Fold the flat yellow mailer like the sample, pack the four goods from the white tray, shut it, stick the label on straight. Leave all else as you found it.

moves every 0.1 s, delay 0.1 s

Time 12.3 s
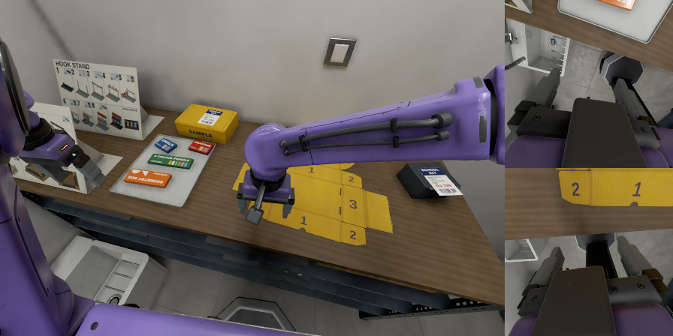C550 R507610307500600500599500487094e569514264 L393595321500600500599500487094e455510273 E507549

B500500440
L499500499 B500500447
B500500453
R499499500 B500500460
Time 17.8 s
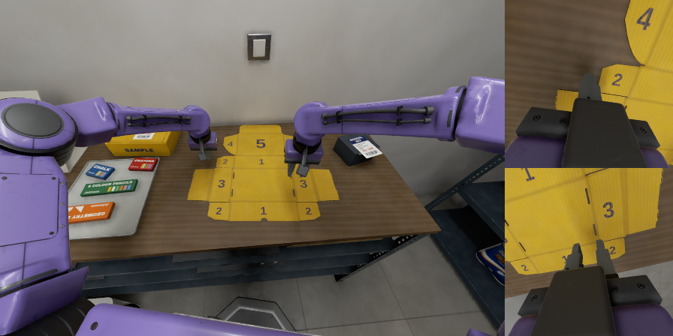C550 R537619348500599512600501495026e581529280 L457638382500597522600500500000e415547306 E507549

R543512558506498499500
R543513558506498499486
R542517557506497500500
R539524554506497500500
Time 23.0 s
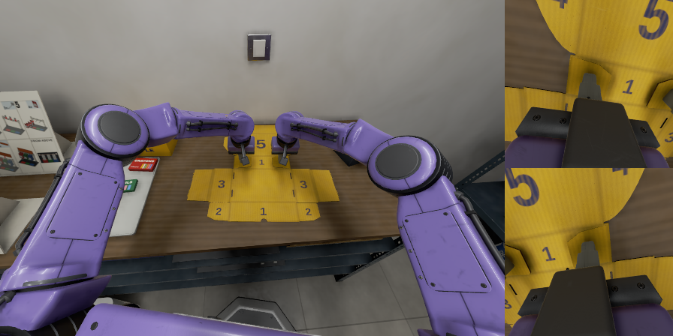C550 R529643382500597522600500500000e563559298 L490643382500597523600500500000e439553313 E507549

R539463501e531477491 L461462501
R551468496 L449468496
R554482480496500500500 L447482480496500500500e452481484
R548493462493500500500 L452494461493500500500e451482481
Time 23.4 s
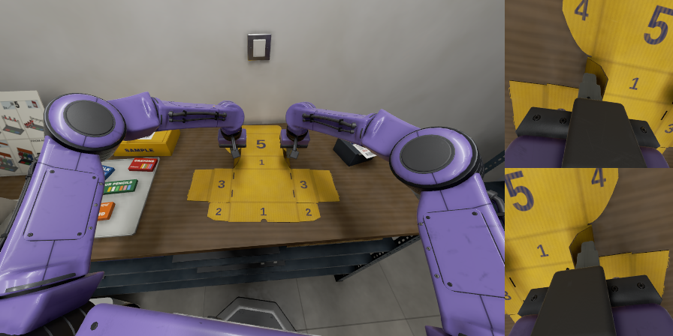C550 R541633381500597522600500500000e573551295 L478633382500597523600500500000e428545309 E507549

R538501445491500500500 L463502444490500500500e455482479
R529505434491500500500 L471506434491500500500e460481477
R523508428491500500500 L478508429491500500500e465482476
R519510427491500500500 L482510427492500501500e468485476
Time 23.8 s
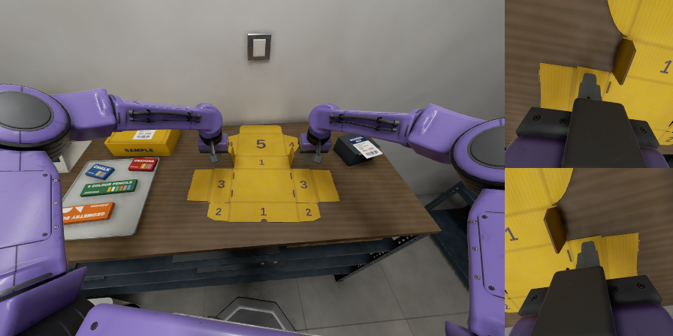C550 R553633365500599515600500500000e586542287 L466633366500599514600500499000e414540301 E507549

R517512427491500500500 L484511427492500501500
R516512428492500500500 L484512427492500500500
R516512427492500500500e525482470 L484512427491500500500e473491476
R515510430492500500500e523486471 L484511430492500500500e475494477
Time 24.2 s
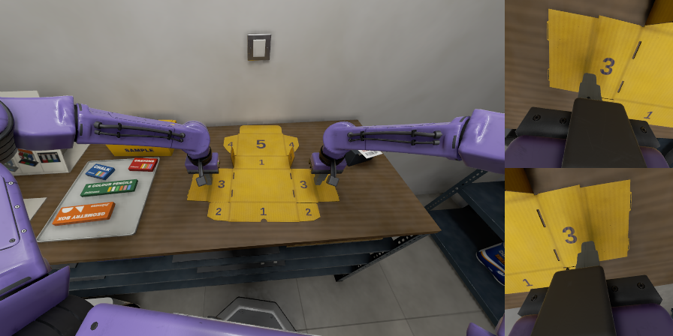C550 R558636343500600506600500500000e595535277 L461636344500600507600500499000e405535294 E507549

R511508448e517491479 L489508448494500500500
R506505470e509495489
Re503499496
hold
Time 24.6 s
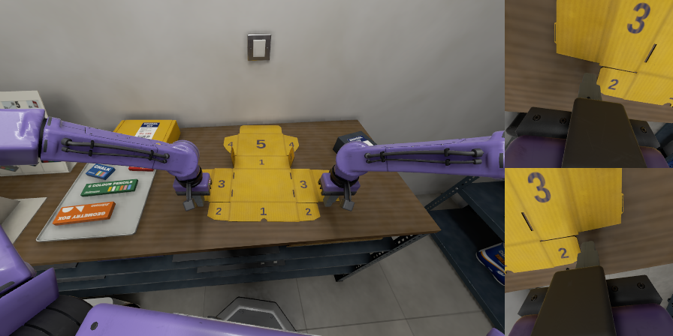C550 R562638328499600501600501500000e599532272 L457638329500600501600500499000e400535290 E507549

hold
hold
R497508497 L502508498
R495517496500501500500 L504517498
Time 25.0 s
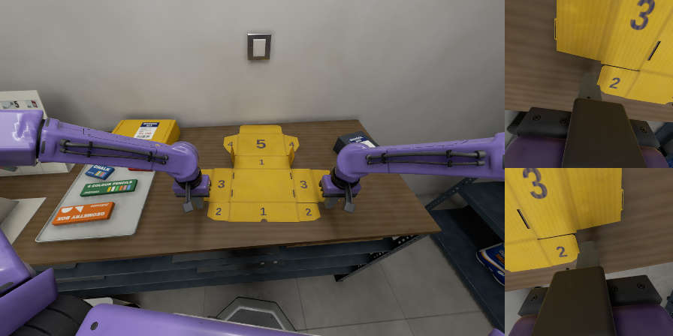C550 R562638327500600500600500500000e599532272 L457638328500600500600500499000e400535290 E507549

R493522496 L506522499
R492519499 L507519500
R492512500 L508512500500501500500
R491505500 L509505499
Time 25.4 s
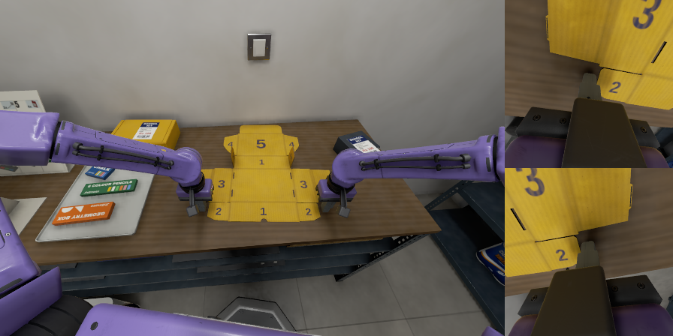C550 R560644326500600500600500499000e596534275 L459644327500600500600500500000e404536293 E507549

R493500499 L507500499
R496497499 L504497500500500500500
R497493500500500500500 L503493500
R496489500 L504488500
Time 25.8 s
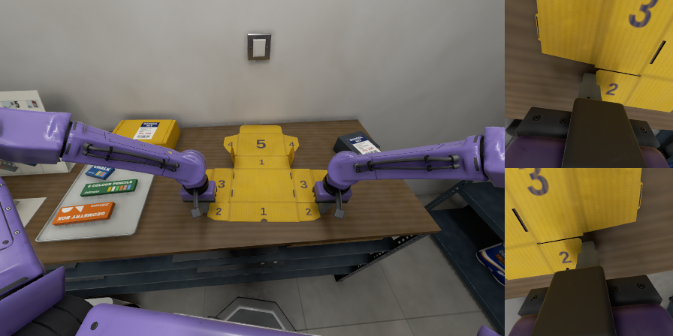C550 R558645326500600500600500499000e595533276 L460645327499600500600501499000e405536294 E507549

R495484500e503495494 L505483500e496496494
R493480500 L507480499
R491478500 L509479499
R491480500 L509480499
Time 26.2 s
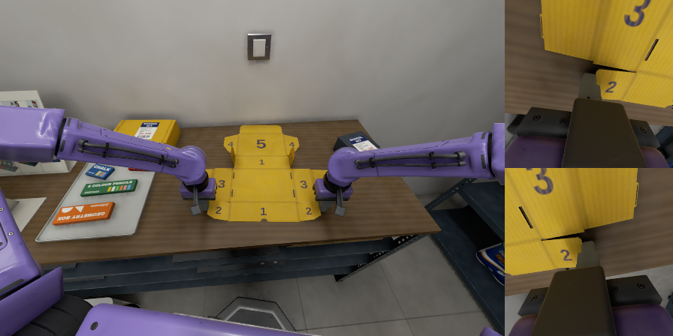C550 R557640326501600500600499499000e595531274 L461640328499600500600501499000e405534292 E507549

R498493500 L501493500
R507509500 L493508500
R511521500 L489521500
R510525500 L490525500e496513508
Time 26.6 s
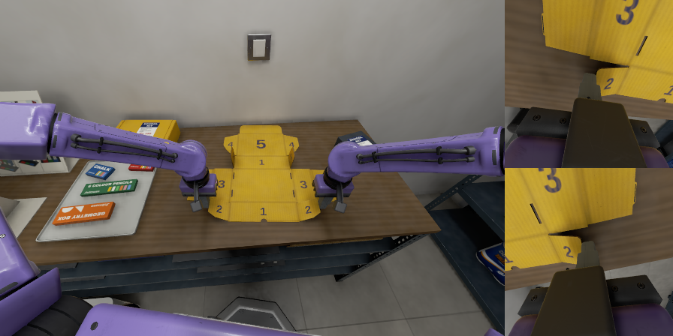C550 R557638326500600500600500499000e596531274 L461638328500600500600500499000e404534292 E507549

R503519500 L497519500
R497509500 L503509500
R493494500e499499500 L507494500
R491480500e500493494 L509480500
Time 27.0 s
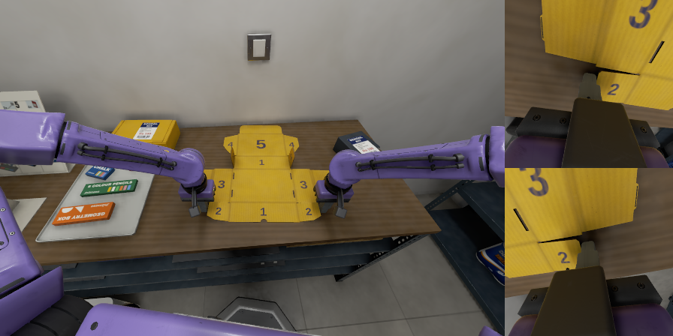C550 R558644326500600500600500499000e596533275 L460644327500600500600500499000e404536294 E507549

R486472499e498489491 L514472500
R480470499e493487493 L520470499
R473474499e488488497 L527473499
R466479500e483490501 L533479500
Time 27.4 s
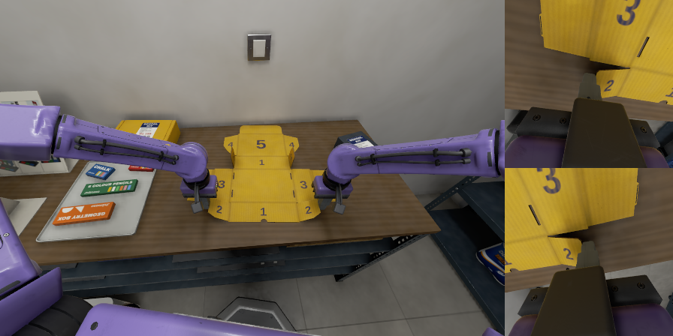C550 R555636327501600500600499499000e594530273 L464636328499600500600501499000e406532292 E507549

R461487500e478493507 L539487500
R457496500e475497511 L543496500
R459502501e474500514 L541501501
R461505500 L539505501
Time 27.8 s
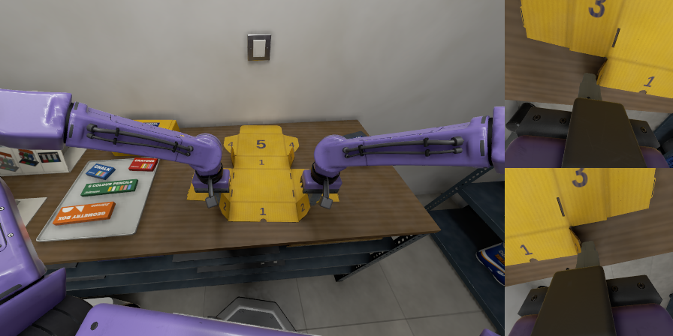C550 R543632326501600500600499499000e587528276 L475632327499600500600501499000e415530295 E507549

R464510500 L536510499
R468515500 L532515499
R476521500 L524521500
R483524500 L517524501e520512514
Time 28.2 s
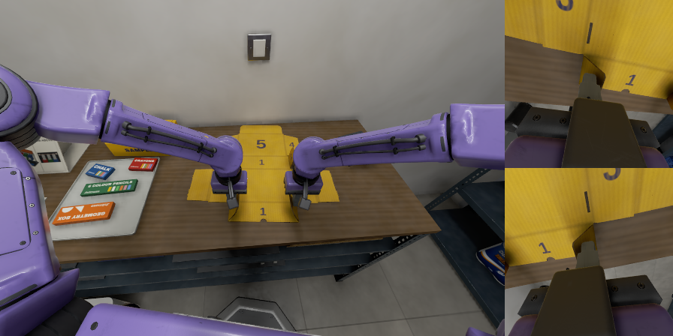C550 R532635327500600500600500499000e579529281 L486635327499600500600501499000e426531300 E507549

R491525500 L509525501e514513513
R496524500 L504524500e509512511
R498517500 L501517500e506509507
R501507500 L499507500
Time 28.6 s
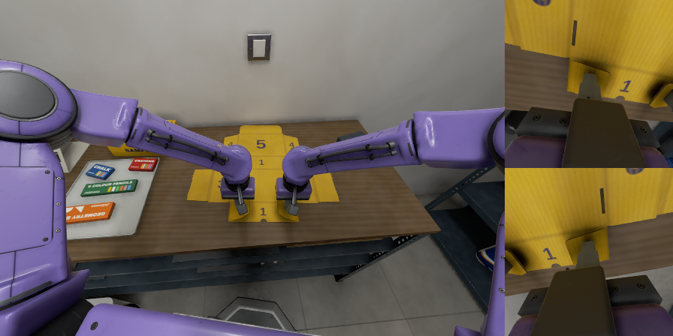C550 R529643327500600500600500499000e575532284 L490643327500600500600500499000e429535303 E507549

R510485500 L490485500
R522469500e525487481 L478468500
R539463500e538485473 L461462500
R549469502500500500510e542490474 L451469495
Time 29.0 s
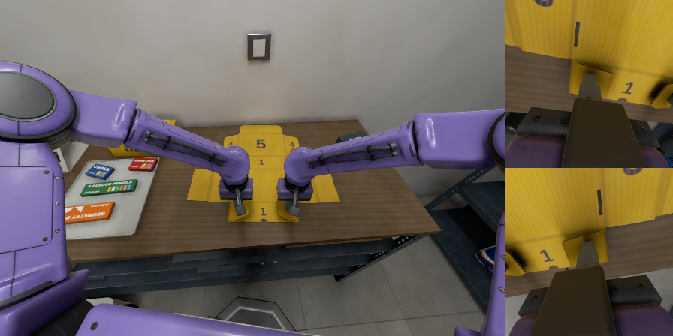C550 R532638326500600500600500499000e581529280 L486638327500600500600500499000e423531299 E507549

R541483520504500500506e528500487 L459485475e458489474
R525495542507500500538e510508503 L476500455e476488479
R505505560511500499500e491516518 L500513445e503488490
R493511566512500499540 L516521449e523490502
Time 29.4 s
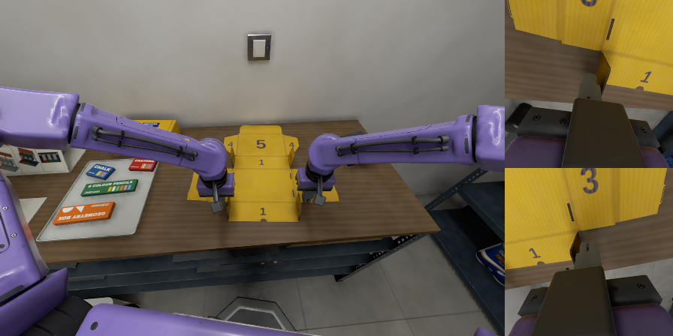C550 R544633334500600504600501499026e587531279 L475633320500600501600500499000e413528292 E507549

R484514566513500499540 L518518464
R481515563513500500540 L513511480
R484512546
R489507527
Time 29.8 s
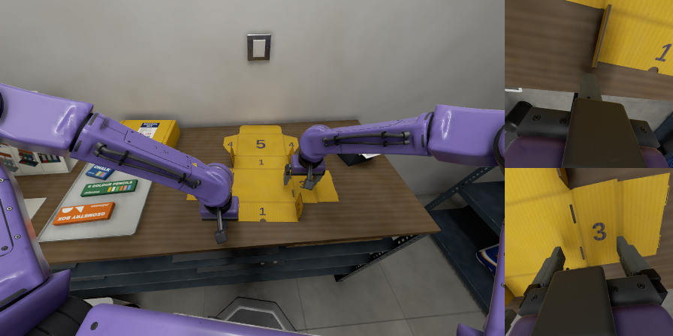C550 R540637354500599517600500499090e579538287 L479639309500600500600500499000e419526294 E507549

hold
R498500503502500500500
hold
hold
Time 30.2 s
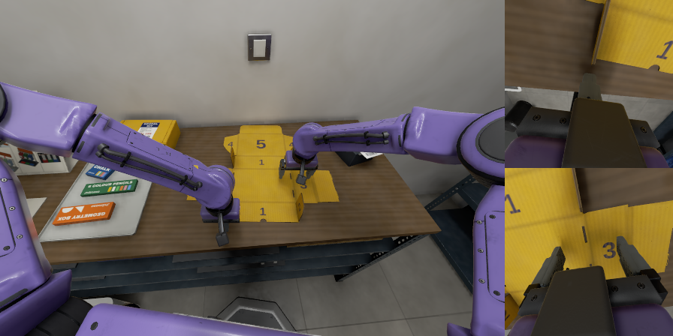C550 R539638358500598520600500499090e577539288 L479639308500600500600500499000e420526294 E507549

hold
R499510500 L499501503
R499520500 L499501505
R499524500 L499502507
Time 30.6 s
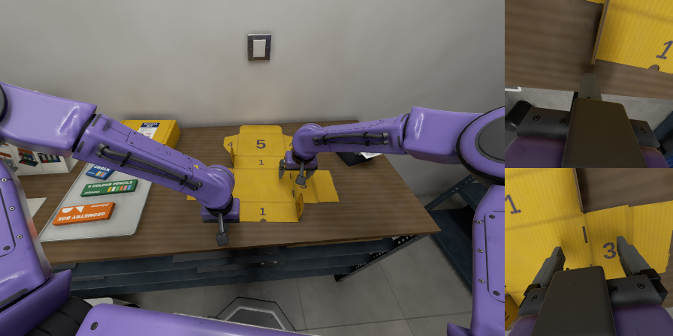C550 R538639358500598521600500499090e577540289 L479639309500600500600500499000e420527294 E507549

R499521500 L499502508
R499515500500500499500 L499502509
R500513499 L499501509
R500514499 L500495510
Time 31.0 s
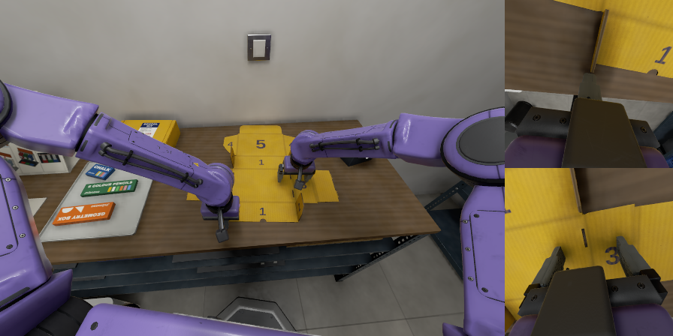C550 R538644359500598521600500499090e575542291 L479639311500600500600500499000e420528295 E507549

L500489513
L500482515
L500478517e489499493
L500477520e489500494
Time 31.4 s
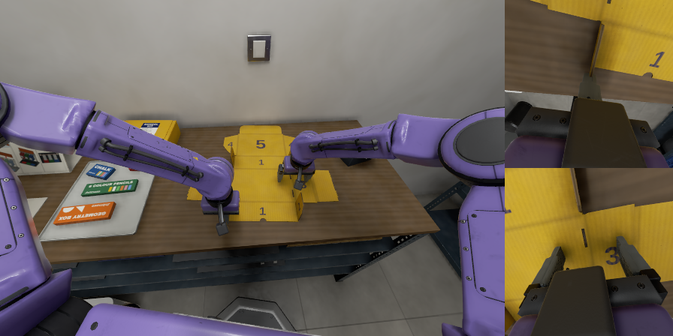C550 R538644359500598522600500499090e576542291 L479636315500600500600500499000e418527294 E507549

L500477525e491501496
L500479531e494502499
L501481536e498503502
L501486540e501506506
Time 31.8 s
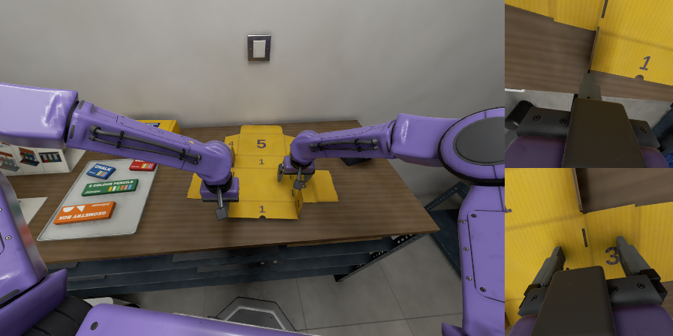C550 R538644360501598522600500498090e575542292 L479628322500600500600500499000e415527294 E507549

L501491543
L500497546
L500503547
L500508545
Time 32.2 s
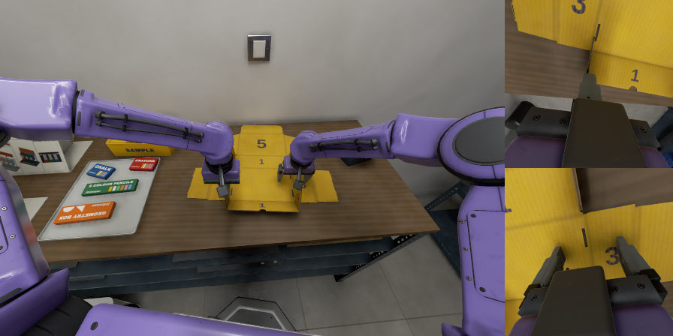C550 R538644360501598522600500498090e575542292 L479624333500600500600500499000e417530297 E507549

R501514499500499498500 L500512542e510518518
R501513500504499498500e495498500 L500515539
R501513499510499498500e488490497 L500517535
R500512499514499498500e479483494 L499515526
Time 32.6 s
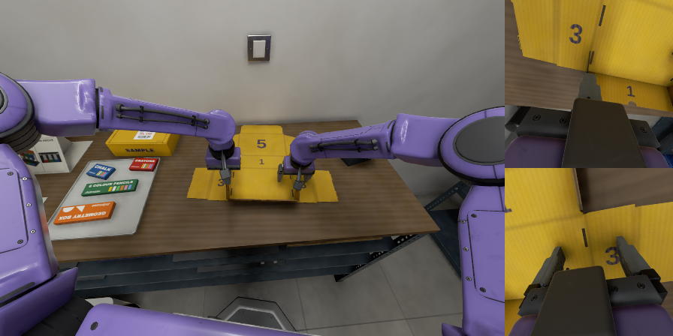C550 R538644360501597525600500498090e575540291 L480626346500600500600500499000e420535302 E507549

R500512499516499498500 L500513516
R500512499517499498500
R500512499516499498500e430479486 L500506507
R501512499e440488489 L500495518502500500500
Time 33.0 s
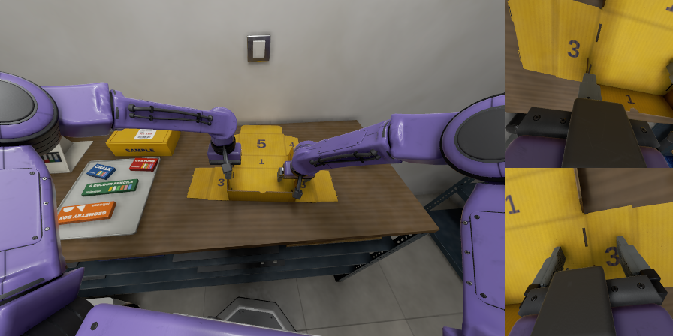C550 R538644360501590544600500498090e562531287 L480628350500600501600500499000e421537304 E507549

R501514498504500499500e460497494 L500485534504500500500
L501481552507500500500
L502484562508501500500
L502491569509500500500
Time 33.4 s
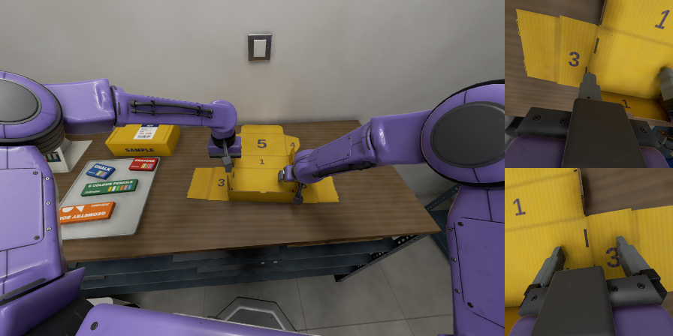C550 R538643359501587549600500499090e558529284 L480623359500600505600500499000e424538304 E507549

L503496572510500500500e526523518
R502514499 L503498574511500500500e528528519
L503500573511500500500e530533519
L502510568511500500500e531538518
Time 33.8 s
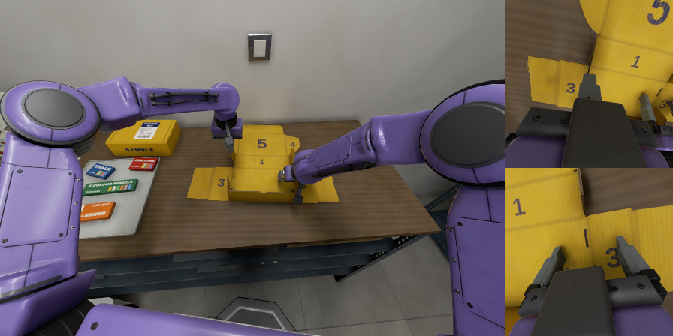C550 R538643358501587549600500498090e558529284 L481621381501599514600500499000e433546310 E507549

L501523559509500501500
L500542541507500501500
L500552523
L500545509
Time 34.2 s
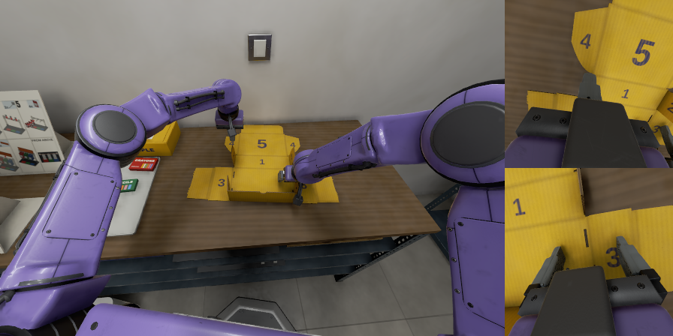C550 R538643358501587549600500498090e558529284 L481628398500597523600500499000e441558314 E507549

R501513499
L501512501
L501504501
hold
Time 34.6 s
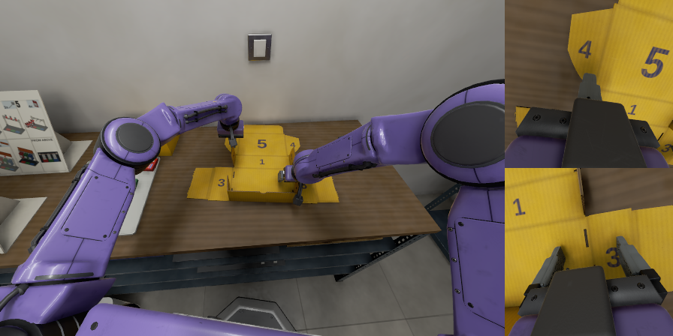C550 R538643358501587549600500498090e558529284 L480637399500597524600500499000e442561315 E507549

hold
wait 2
L502502502
hold
hold
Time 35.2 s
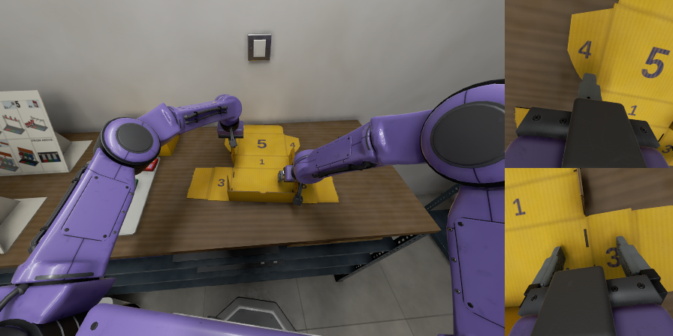C550 R538643358501587549600500498090e558529284 L480637399500597524600500499000e442562315 E507549

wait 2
L502504497500501500500
L504505493500502500500
L503500488
L503492486500502500500
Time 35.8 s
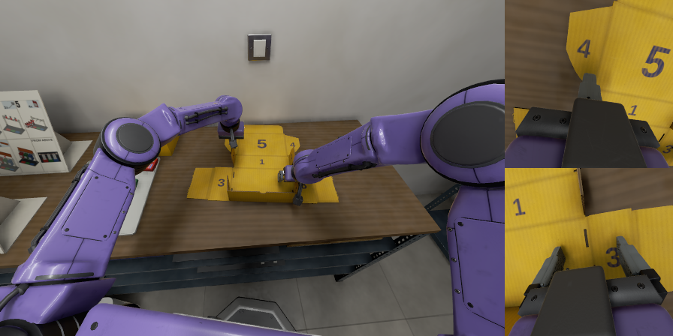C550 R538643358501587549600500498090e558529284 L481638398500597525600500497000e441560315 E507549

L501484485501501500500
L501480484502501500500e482474492
L500478482502500500500
L500478479503500500500
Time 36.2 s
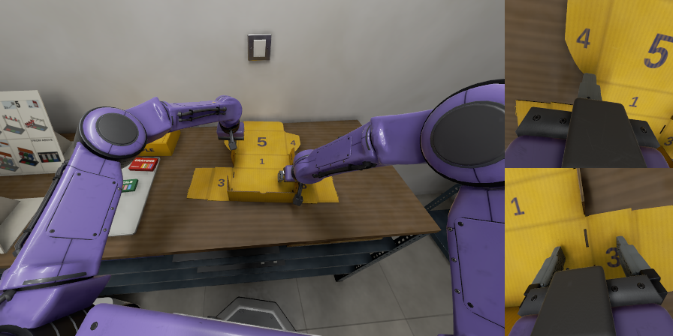C550 R538643358501587549600500499090e558529284 L481634393501596526600500496000e436552313 E507549

L501478475504500500500
L501481471504500500500
L501486466504500500500
L500494462503500500500e484470481
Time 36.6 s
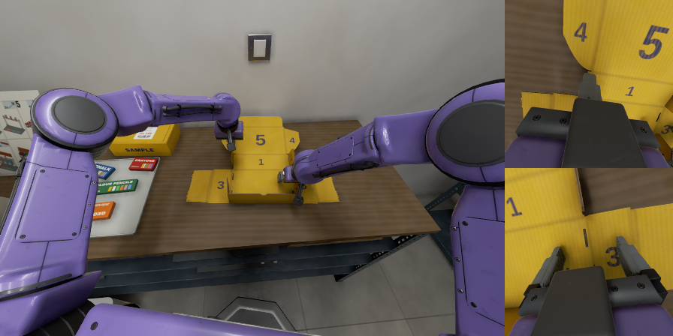C550 R538643358500588548600500500090e559529284 L481626386501595532600500496000e431541308 E507549

L499501462e486476483
L499507464500500500500e489481486
R502509503 L500511470e493487490
R502505503501502500470 L500514476e496492494
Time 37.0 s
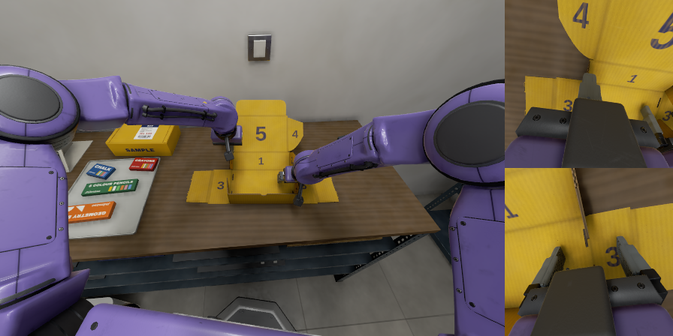C550 R538643358500588548600500500090e559529285 L481623375502593536600500496000e427533303 E507549

R502504503 L500515485
hold
R501504505
R500504505502500500470
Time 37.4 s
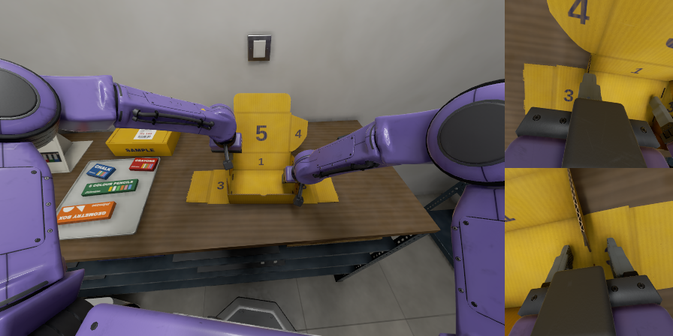C550 R538643358500588548600500499060e560529285 L480624369502594535600500496000e425532301 E507549

L499511503
hold
hold
R500504505502500500470
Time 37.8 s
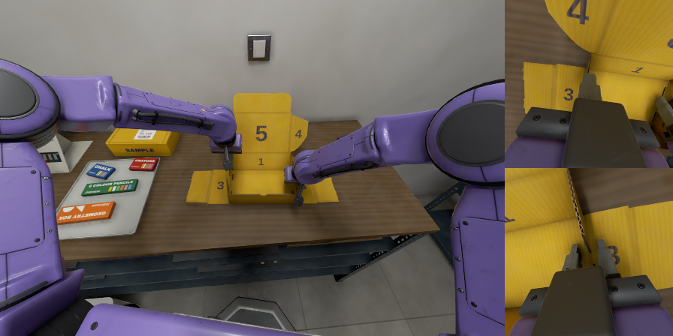C550 R538643358500588548600500499030e559529285 L480624369502594535600500496000e425532301 E507549

hold
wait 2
L499510503
L499505503
R501506504 L498501501
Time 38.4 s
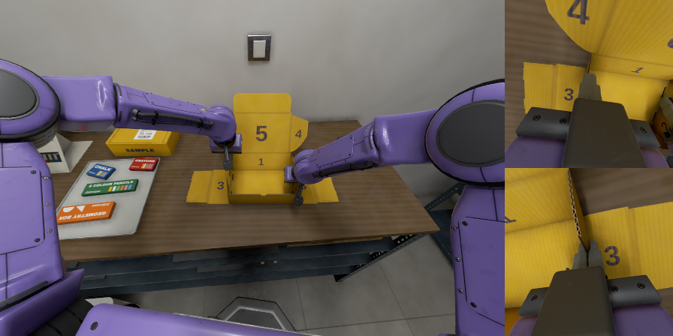C550 R538643358501588548600500499006e559529285 L480624369502594535600500496000e425532301 E507549

R501509504502500499500 L493504492495500501500
R501512504 L487509480492500501500
R501513504501500499500 L481515469488500501500
L480521465486500500500e478505497
